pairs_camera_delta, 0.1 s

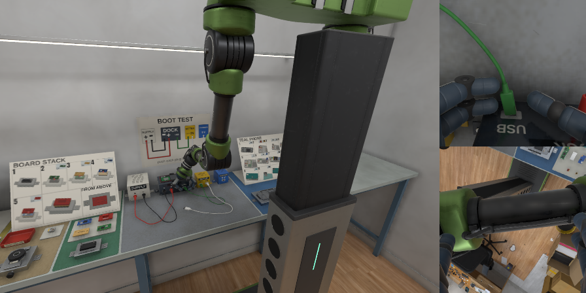R 550 -358 881, -29 96 2, 60 17 78, 126, tips 0 -75 146, 12 74 147, -12 74 147. L -200 254 1171, -2 94 35, -94 10 -33, 27, tips 0 23 129, 12 -21 130, -12 -21 130. Base. Camera 1525, 2 -94 -35

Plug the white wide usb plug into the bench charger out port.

R: position x=+0 y=+0 z=+0 index index_x=+0 index_y=+0 index_z=+0 middle middle_x=+0 middle_y=+0 middle_z=+0 | L: position x=+0 y=+0 z=+0 grip=-9 thumb thumb_x=+0 thumb_y=-4 thumb_z=+0 index index_x=+0 index_y=+5 index_z=+0 middle middle_x=+0 middle_y=+5 middle_z=+0 | base forward=+0 left=+0 turn_left=+0.0
